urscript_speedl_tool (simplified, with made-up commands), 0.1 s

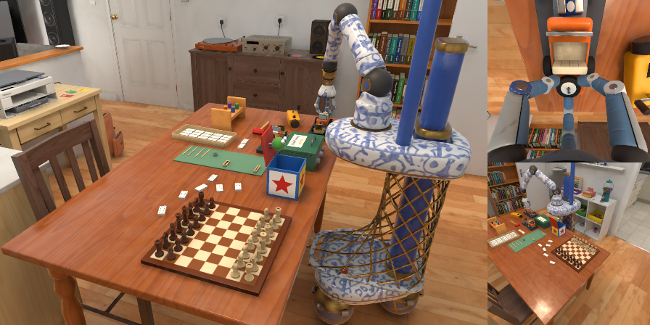R 427 671 1876, 1 100 1, -64 0 77, 32, tips 0 -24 146, 20 12 146, -22 12 145. Base. Camera 760, 0 46 89, 100 0 0

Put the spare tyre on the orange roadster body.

speedl(in_tool([0.000, 0.000, 0.000, 0.00, 0.00, 0.00]), a=5)
rq_move(222)
set_thumb([0.000, -0.077, 0.032])
set_index([0.099, 0.041, 0.037])
set_middle([-0.109, 0.072, 0.055])
set_base([0.000, 0.000, 0.00])
